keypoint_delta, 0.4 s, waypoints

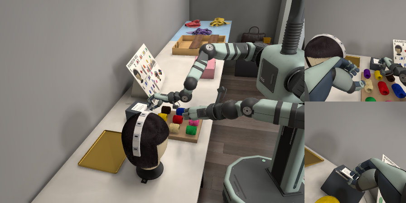R -65 677 1074, -68 74 -3, -69 -62 37, 7, tips 13 30 104, 18 50 105, 4 50 105, -10 50 102. L 122 567 838, -17 58 80, 98 6 17, 25, tips 12 -21 104, 17 -58 105, 3 -58 105, -11 -59 102. Base. Camera 769, -4 51 86, 100 8 0

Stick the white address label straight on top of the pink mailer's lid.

R501500499495495503505504498t500508498i500495499m500498499r500498500 L500500500505500501496500499t500501500i500500500m500500500r500499500 B500500500
